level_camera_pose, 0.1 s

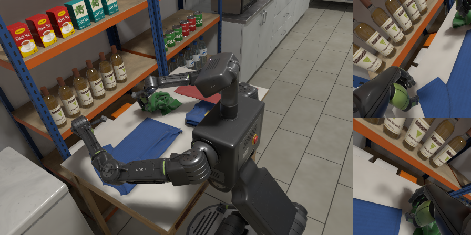R -279 952 1256, 1 100 -1, -64 1 77, 25, tips 15 27 125, 21 67 126, 4 67 125, -13 67 122, -27 69 109. L -523 945 1000, 0 100 1, 42 1 -91, 28, tips 15 -25 124, 21 -68 125, 4 -68 125, -13 -68 122, -28 -70 109. Base. Camera 1872, -6 64 77, 100 10 0
R430738564501600499436501577025t500500500i500500500m500500500r500500500l500500500 L369736500500600501542501409028t500500500i500500500m500500500r500500500l500500500 B500500500

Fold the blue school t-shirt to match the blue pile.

R431743564501600499436501577024i501500500 L368741502500600501542501409028i500500501m500499500
